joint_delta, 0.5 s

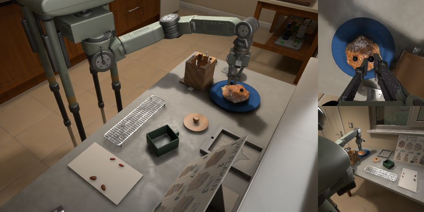R joints -74 103 81 68 80 103 66, 703 378 88, 0 -1 -100, -89 -46 1, 14. Torso joints 590. Base. Camera 1089 -464 711, -53 52 -67, 69 72 1

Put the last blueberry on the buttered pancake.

R490476517506521471512515
